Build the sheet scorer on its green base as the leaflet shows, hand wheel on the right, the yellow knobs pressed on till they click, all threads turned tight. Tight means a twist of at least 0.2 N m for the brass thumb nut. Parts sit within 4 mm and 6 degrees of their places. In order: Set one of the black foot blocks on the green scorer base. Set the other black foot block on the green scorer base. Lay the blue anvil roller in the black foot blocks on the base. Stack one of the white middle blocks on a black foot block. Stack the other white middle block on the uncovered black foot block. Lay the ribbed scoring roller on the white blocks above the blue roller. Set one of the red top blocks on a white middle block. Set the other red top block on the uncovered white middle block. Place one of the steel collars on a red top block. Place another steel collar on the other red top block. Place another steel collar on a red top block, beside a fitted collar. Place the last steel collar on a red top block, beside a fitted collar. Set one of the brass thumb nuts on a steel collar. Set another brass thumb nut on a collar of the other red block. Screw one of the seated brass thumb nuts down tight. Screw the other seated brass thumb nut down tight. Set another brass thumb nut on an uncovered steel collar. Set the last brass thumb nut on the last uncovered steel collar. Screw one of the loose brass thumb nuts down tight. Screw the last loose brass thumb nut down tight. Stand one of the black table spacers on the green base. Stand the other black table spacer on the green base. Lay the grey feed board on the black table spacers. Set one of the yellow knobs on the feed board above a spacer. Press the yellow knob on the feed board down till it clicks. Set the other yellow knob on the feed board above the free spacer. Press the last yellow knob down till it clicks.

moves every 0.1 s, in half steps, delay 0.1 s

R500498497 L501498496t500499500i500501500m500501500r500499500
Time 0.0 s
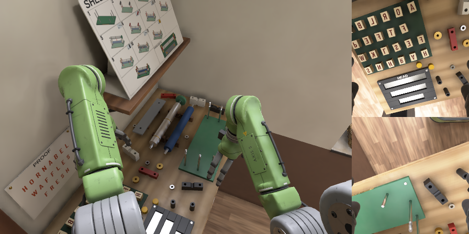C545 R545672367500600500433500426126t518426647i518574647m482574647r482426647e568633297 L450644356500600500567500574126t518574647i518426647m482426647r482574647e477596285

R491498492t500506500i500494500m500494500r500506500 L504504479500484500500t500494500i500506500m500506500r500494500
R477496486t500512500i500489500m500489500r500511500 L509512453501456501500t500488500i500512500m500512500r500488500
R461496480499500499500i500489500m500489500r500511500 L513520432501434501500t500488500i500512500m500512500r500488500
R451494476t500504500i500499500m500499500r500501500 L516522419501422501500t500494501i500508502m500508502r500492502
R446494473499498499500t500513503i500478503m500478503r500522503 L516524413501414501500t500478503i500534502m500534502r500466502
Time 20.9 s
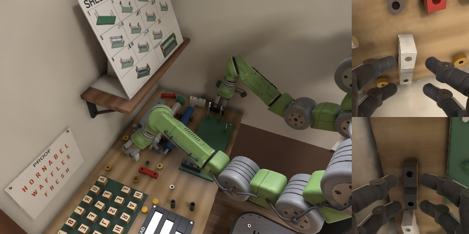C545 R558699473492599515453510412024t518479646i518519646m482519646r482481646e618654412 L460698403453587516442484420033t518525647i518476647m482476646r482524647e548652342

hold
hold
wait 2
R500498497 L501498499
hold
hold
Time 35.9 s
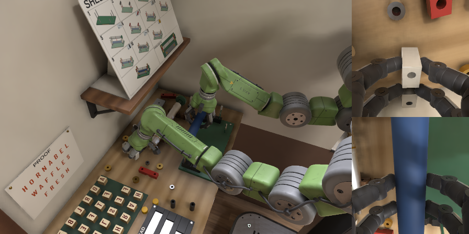C545 R526678423489599507592513463028t519479645i518523646m482523646r482478645e605641403 L459703403462591514440487421014t518515645i518485645m482485645r482514645e543649345

R522512488e508508497 Le497490503
Lt500482492r499472485
hold
hold
R504500498
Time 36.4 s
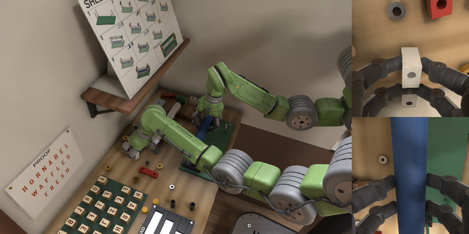C545 R532680420491599505592510462028t518478645i518523646m482523646r482478645e609643402 L459703403462591514440487421014t518515645i518485645m482485645r482514645e543648345

R504506498499502501500
R504506498
R503502500
R501502499
R503504497
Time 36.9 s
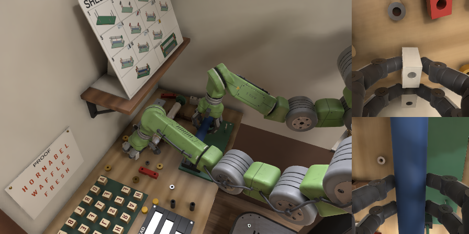C545 R532682420491599505592510461028t518478645i518523646m482523646r482478645e609645402 L459703403462591514440487421014t518515646i518485645m482485645r482514645e543648345

R503504497
R503502497
R501498499
hold
R503496500
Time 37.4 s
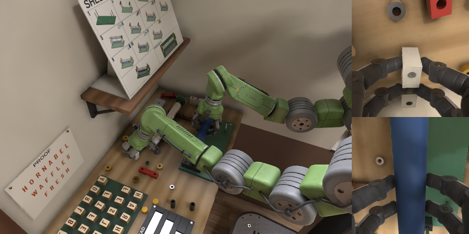C545 R532684420491599505592510461028t518478645i518523646m482523646r482478645e610646401 L459703403462591514440487421014t518515646i518485645m482485645r482514645e543648345

hold
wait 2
R501522499
R501548499
R503562497 Li499527487m499529484r499472485
R503564497
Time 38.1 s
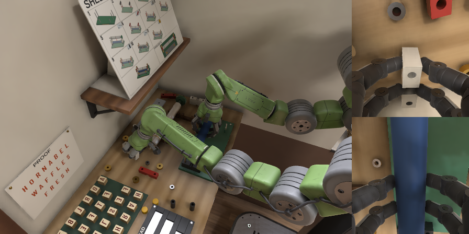C545 R532689420491599505592510461028t518478645i518523646m482522646r482478645e610649401 L459703403462591514440487421014t518515646i518485645m482485645r482514645e543648345

R504554498
R503542500t501527488i500460478m500460478r500537482
R501524499t500510497i500485495m500485495r500514496
Rt500499500i500500501m500500501r500500501
R503500497i500501500m500501500r500499500
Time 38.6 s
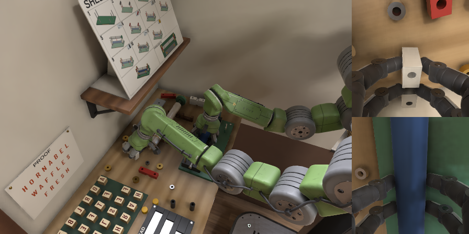C545 R532703420491599505592510461029t518478646i518523646m482523646r482478646e612655401 L459703403462591514440487421014t518515646i518485645m482485645r482514645e543648345

Rt500499500i500501500m500501500r500499500
Rt500498499i500502499m500501499r500499499
Rt500496500i500505500m500504500r500496500
Rt500494500i500505500m500506500r500495500
Rr500495501
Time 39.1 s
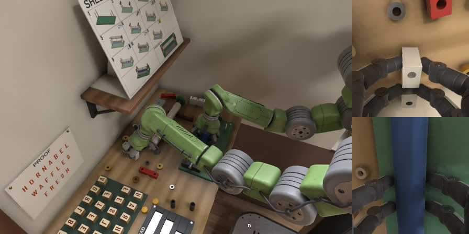C545 R532703420491599505592511461036t518474645i518526646m482526646r482474646e612655401 L459703403462591514440487421014t518515646i518485645m482485645r482514645e543648345

Rt500497501
Rm500501500
R501480499 L518486492
R501448499 L546468481503500500500
R501438523500516500500t500505500i500496500m500496500r500505500 L570454470
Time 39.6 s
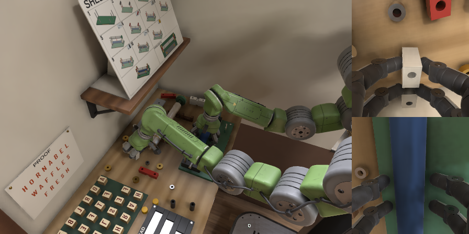C545 R532702420491599505592510461045t518469647i518530646m482531646r482470647e612655401 L460702403462591514440487421014t518515646i518485645m482485645r482514645e544649345

R501450562503546500500 L583448465503494497500
R499470593504566498500t500505500r500505500 L588444468501490496500
R494490608506572497500t500505500i500496501m500496501r500505500 L587444470500488494500
R491500611510572498500t500505500i500496501m500496501r500505500 L586446471497488492500
R493504609511570500500i500496500m500496500 L586446468494488492500
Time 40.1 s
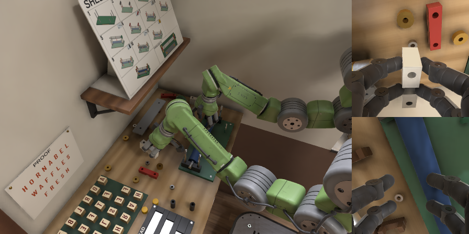C545 R531691438495599510567511426035t518475647i518526646m482527646r482475647e604650407 L482688395462592514445490417014t518515646i518485645m482485645r482514645e559654335

R495506606514570502500t500503499i500496499m500496499r500504499 L590448470496486493500
R498506606517572502500t501500500i500498500m500497500r500501500 L596452472496486493500
R504508606517570505500i500499500 L598460478494488492500
R505510605517568508500 L599472486494486492500
R505512593517558508500 L588488495497486492500
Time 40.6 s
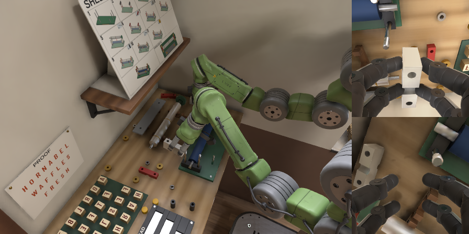C545 R529693468505597522506522403027t519479646i518522647m482522647r482479647e593648419 L507675388467594507454490412014t518515646i518485645m482485645r482514645e571651330

R506512572514544505500 L566504500498486493500
R505510544510528504500 L542510499498488496500i499527487m499529484r499472485
R502504516506512503500 Li499527487m499529484r499472485
L506500497i499527487m499529484r499472485
Lt501481491i499527486m499529483r499472484
